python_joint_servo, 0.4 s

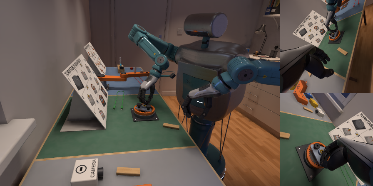R joints 135 20 -118 125 64 -70 111, 502 -53 67, -1 0 -100, 100 2 -1, 16, tips 15 30 124, 24 61 125, 6 61 125. L joints 137 71 -112 116 113 -56 -20, 502 250 134, 0 0 -100, -50 87 0, 29, tips 15 -25 124, 24 -69 125, 6 -68 125. Torso joints 131. Base. Camera 996 563 440, -54 -75 -38, -82 57 5
right.servo_j([2.364, 0.351, -2.054, 2.186, 1.111, -1.224, 1.941])
right.gripper.move(0.016)
right.move_thumb(0.015, 0.030, 0.124)
right.move_index(0.024, 0.061, 0.125)
right.move_middle(0.006, 0.061, 0.125)
left.servo_j([2.400, 1.244, -1.955, 2.029, 1.970, -0.986, -0.351])
left.gripper.move(0.029)
left.move_thumb(0.015, -0.025, 0.124)
left.move_index(0.024, -0.069, 0.125)
left.move_middle(0.006, -0.068, 0.125)
torso.move(0.131)
base.move(0.000, 0.000, 0.000)

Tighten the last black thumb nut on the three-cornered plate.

right.servo_j([2.292, 0.072, -1.981, 1.856, 1.535, -1.662, 2.595])
right.gripper.move(0.001)
right.move_thumb(0.017, 0.042, 0.121)
right.move_index(0.023, 0.056, 0.123)
right.move_middle(0.006, 0.056, 0.123)
left.servo_j([2.395, 1.243, -1.958, 2.027, 1.969, -0.981, -0.354])
left.move_index(0.024, -0.068, 0.125)
